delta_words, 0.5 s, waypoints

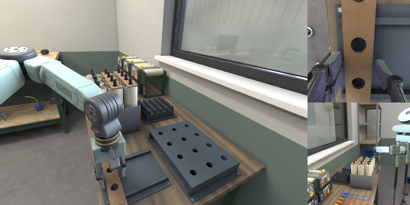R -114 418 310, 0 100 0, 89 0 45, 53. Base. Camera 403, 2 44 90, 100 -5 0

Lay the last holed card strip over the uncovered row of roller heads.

R down 1 close 12 B500500500
